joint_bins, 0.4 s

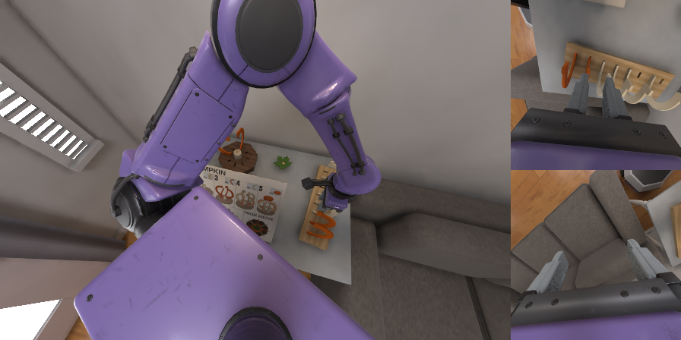R joints 156 -9 -79 101 57 -101 -50, 262 -559 520, 0 0 -100, 0 100 0, 94. L joints 141 -10 39 110 -18 -44 6, 385 -10 223, 0 1 -100, 92 39 1, 25. Torso joints 823. Base. Head 40 60. Camera 101 42 762, 38 32 -87, 64 -77 0

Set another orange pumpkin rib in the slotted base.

128 128 128 128 128 128 128 255 119 119 131 118 125 129 123 68 128 128 128 128 128 128
